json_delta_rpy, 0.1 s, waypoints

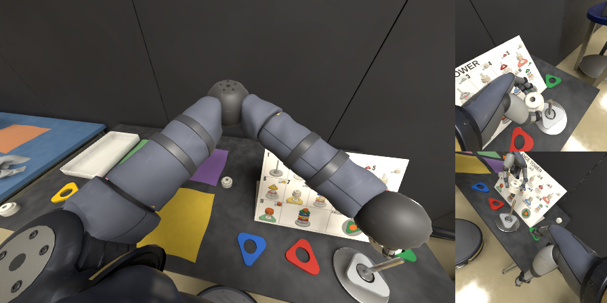R 343 -484 222, -13 12 -98, 72 70 -1, 96, tips 16 -12 123, 24 105 124, 7 106 125, -10 41 66, -22 39 59. L 405 -205 213, -4 -43 -90, -100 9 0, 42, tips 16 -16 125, 24 -74 125, 6 -74 125, -10 -43 55, -22 -41 51. Base. Head 30 42. Camera 123 42 587, 64 37 -67, 50 -87 0

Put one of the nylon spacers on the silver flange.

{"right": {"position": {"x": -0.1, "y": 0.1, "z": 0.0}, "thumb": {"thumb_x": 0.3, "thumb_y": -0.2, "thumb_z": 0.3}, "index": {"index_x": -0.1, "index_y": -0.4, "index_z": 0.1}, "middle": {"middle_x": 0.1, "middle_y": 0.4, "middle_z": -0.7}, "ring": {"ring_x": 0.0, "ring_y": -0.1, "ring_z": -0.2}, "little": {"little_x": 0.2, "little_y": 0.0, "little_z": 0.0}}, "left": {"position": {"x": -4.1, "y": -30.6, "z": -4.2}, "rotation": {"roll": -0.4, "pitch": -0.2, "yaw": 0.1}, "grip": 0.30, "thumb": {"thumb_x": 0.0, "thumb_y": -19.0, "thumb_z": -4.0}, "index": {"index_x": -1.0, "index_y": 9.6, "index_z": -1.8}, "middle": {"middle_x": 0.4, "middle_y": 9.4, "middle_z": -2.9}, "ring": {"ring_x": -0.1, "ring_y": -0.2, "ring_z": -0.3}, "little": {"little_x": 1.3, "little_y": 1.8, "little_z": 1.6}}, "head": {"pan": -0.4, "tilt": -0.1}}
